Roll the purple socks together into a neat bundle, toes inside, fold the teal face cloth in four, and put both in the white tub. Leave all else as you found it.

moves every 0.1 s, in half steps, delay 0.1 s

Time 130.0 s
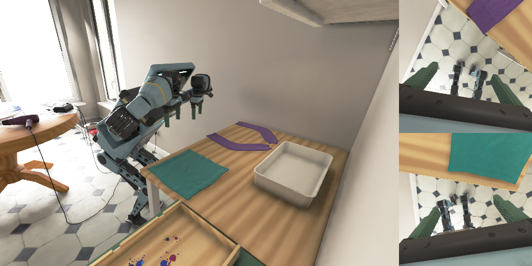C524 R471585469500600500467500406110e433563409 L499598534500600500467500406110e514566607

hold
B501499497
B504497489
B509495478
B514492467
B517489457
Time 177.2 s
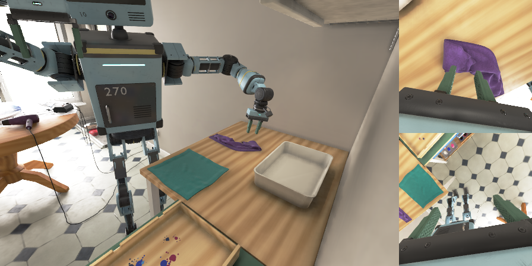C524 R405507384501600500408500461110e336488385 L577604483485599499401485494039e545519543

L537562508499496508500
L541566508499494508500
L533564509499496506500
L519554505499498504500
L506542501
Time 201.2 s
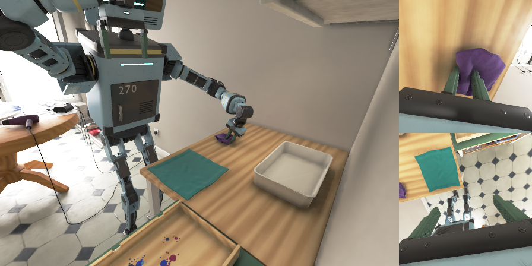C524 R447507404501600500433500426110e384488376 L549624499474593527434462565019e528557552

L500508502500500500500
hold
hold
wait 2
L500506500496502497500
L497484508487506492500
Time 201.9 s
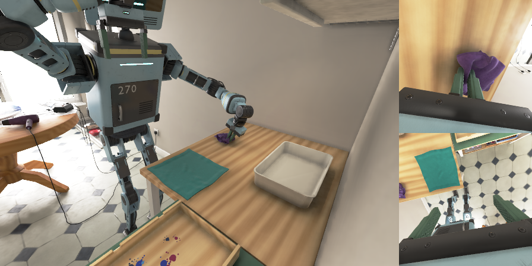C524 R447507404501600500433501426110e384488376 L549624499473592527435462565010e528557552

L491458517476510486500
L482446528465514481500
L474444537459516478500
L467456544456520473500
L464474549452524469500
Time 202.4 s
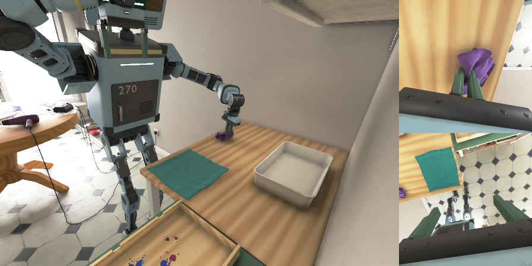C524 R447507404501600500433501426110e384488376 L545613506491600502439493579009e524545582

L462496551455524465500
L462514551457522465500
L465526543466518473500
L473530532476514482500
L483524520487508490500
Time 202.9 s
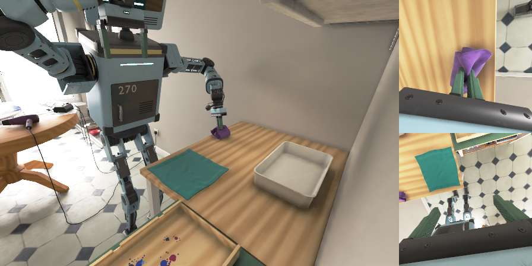C524 R447507404501600500433501426110e384488376 L537615518515593468456536583008e514526602

L491512509
hold
hold
hold
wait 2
L500500500500502500512
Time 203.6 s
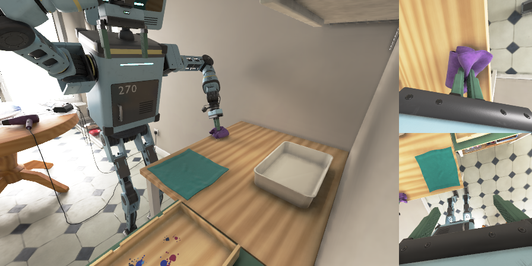C524 R447507404501600500433500426110e384488376 L535618521518591462461542582008e512523604

hold
L500494500500500500512
L499476504506500503500
L499454504513500506500
L499438494525498512500
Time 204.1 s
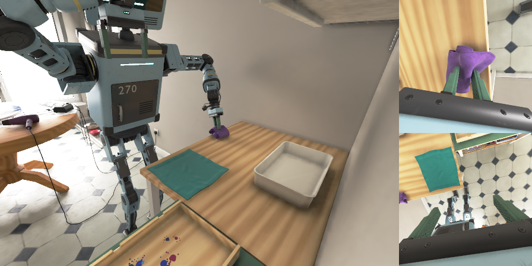C524 R447507404501600500433500426110e384488376 L534613522516593466460537584026e512520604

L497430481534498515500
L498436475534500517500
L499452478526500514500
L500474488515500508500
L499492496
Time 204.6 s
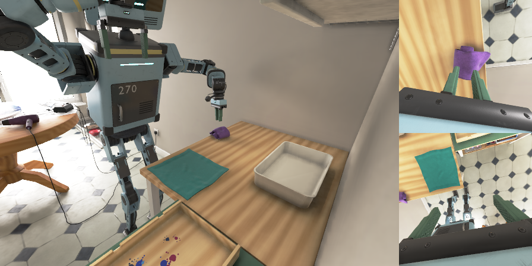C524 R447507403501600500433500426110e384488376 L534598517505599490458511590026e517530598

hold
hold
hold
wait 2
R501528508500486500495e490500499 L483500481502496500500e511514483
R504558517500472500487e484498498 L464502458502490500504
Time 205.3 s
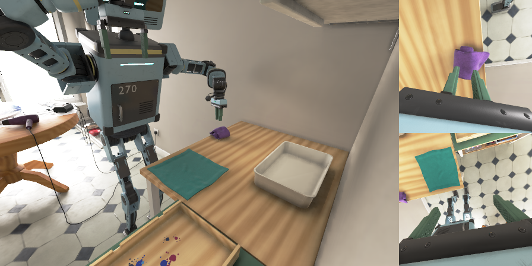C524 R447507404501600500433500426110e384488376 L534598517504599490458511590026e517530597

R503584521500462500500e479502495 L449502438502486502500
R505598523500454500492e492524489 L438504428502484502503
R504600527500450500500e506542485 L435502421502484502500
R506604529500450500492e512546486 L435504421504484503503
R506606527500450500500 L433508423503484505500
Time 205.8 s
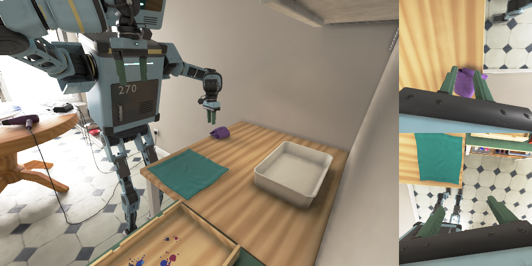C524 R449532410500600499468500405082e383495374 L518599499503600493445507583036e525549577

R506600529500450498492 L433502421502484502503
R504604529502450500500 L431504423504484503500
R504604527500450500491 L433502421504484503503e511526388
R506604527500450498500e523550497 L435504423502484502500e514498391
R506604529500450500492e524548500 L436504426502484502500e508490396
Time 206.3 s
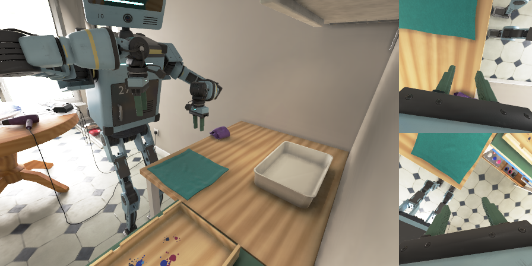C524 R450561418501600499515499401064e389510371 L499600478502600497434503575042e527559547

R506602529500450500500e528552502 L446502439502488502500e501490413
R506602529500450498492e528556504 L462502456502492502500e501486437
R504602527500450498500e527556506 L479502479e501490468
R506598527500452500496 L493500493500498502503
R505582523500460500500
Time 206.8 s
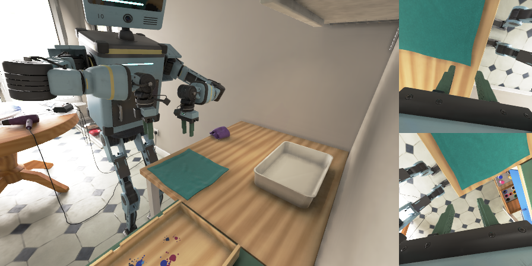C524 R452586424501600499555499417048e395522373 L488600466501600500428501569042e527557532

R504560517500472500500
R501532508500486498500
hold
R500500500500500500500
hold
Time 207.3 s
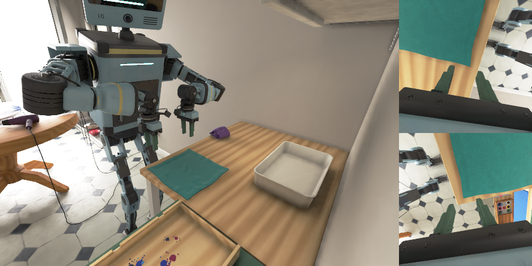C524 R452600428501600499573499431044e399530374 L488600466501600499427501569045e527557532

R502504500 L500504500
R502528500 L498528500
R504556503 L496554499500500498500
R506576503498500498500 L494574499498502498500
R508582503e512542514 L494582497
